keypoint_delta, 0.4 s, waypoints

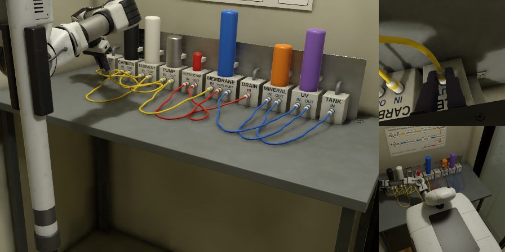R -319 430 1738, 25 88 41, -86 1 51, 12. Base. Camera 479, 1 36 93, 100 -4 0

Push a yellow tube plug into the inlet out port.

R507503509491497510512497497 B500500500
